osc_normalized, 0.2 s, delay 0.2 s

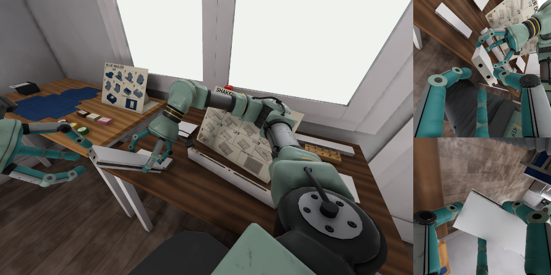R 452 -158 192, 0 71 -71, 1 71 71, 79, tips 0 -45 146, 41 24 146, -43 25 147. L 453 -25 303, 0 -70 -71, 0 -71 70, 45, tips 0 31 147, 26 -15 147, -26 -15 147. Base. Head -44 38. Camera 88 -61 543, 57 -55 -62, -69 -72 0

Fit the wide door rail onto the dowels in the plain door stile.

[0.001, -0.002, -0.001, 0.000, 0.000, 0.000, 0.10, -0.006, -0.004, 0.005, -0.006, 0.010, 0.000, 0.000, 0.000, 0.000, 0.002, -0.002, -0.001, 0.000, 0.000, 0.000, 0.36, 0.000, 0.000, 0.000, 0.000, 0.000, 0.000, 0.000, 0.000, 0.000, -0.024, 0.026, -0.088, 0.000, 0.000]
